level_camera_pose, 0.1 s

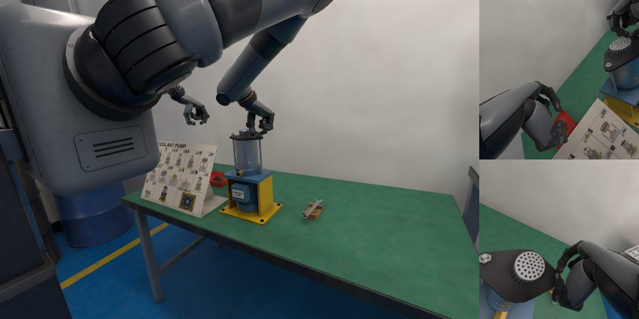R 66 145 804, 0 100 0, 83 0 56, 1, tips 17 33 107, 25 57 108, 6 45 63, -13 42 57. L -191 105 972, 0 100 1, -80 1 -60, 6, tips 18 -31 108, 25 -62 109, 6 -43 74, -13 -40 67. Base. Camera 456, -2 27 96, 100 8 0
R516536451500600500583500556001t500500500i500500500m500500500r500500500 L452526493500600501420501440006t500500500i500500500m500500500r500500500 B500500500

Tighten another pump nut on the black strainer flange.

R516536451501600500600499509000t502507498i499493495r500499500 L452526493500600501420500440006t500501500
